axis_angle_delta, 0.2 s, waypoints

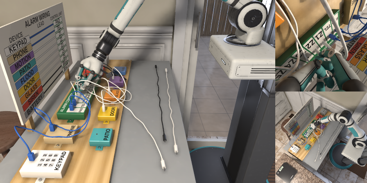R 751 108 919, 51 43 -74, 84 -6 54, 17, tips 0 32 88, 5 -4 142, -5 -9 126, -6 4 142, 18 4 103. Base. Camera 459 944 1377, 4 -87 -49, -100 -4 -1

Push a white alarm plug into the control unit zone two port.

position: -0.1 -0.1 0.2; rotation: 0.10 -0.70 0.71 0.1; gripper: 2.2; thumb: 0.0 -0.4 1.2; index: -1.3 0.7 -1.1; middle: -0.7 -0.8 -1.4; ring: 1.2 -1.1 -1.0; little: 0.2 0.2 -1.0
base: 0.0 0.0 0.0
